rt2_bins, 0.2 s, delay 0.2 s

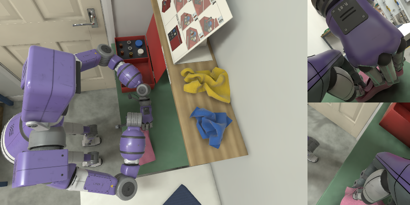R 381 -11 56, 1 -44 -90, -2 90 -44, 0, tips 13 41 124, 22 49 125, 2 50 127, -12 45 121. L 459 -11 56, 1 -44 -90, -2 90 -44, 0, tips 14 -43 124, 22 -52 125, 6 -52 127, -13 -47 122. Base. Camera 364 -247 1113, 15 34 -93, 98 -15 11

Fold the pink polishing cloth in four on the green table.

0 128 119 137 147 128 130 255 128 128 128 128 128 128 128 128 128 128 128 128 130 118 135 146 129 128 255 128 128 128 128 128 128 128 128 128 128 128 128 128 128 128
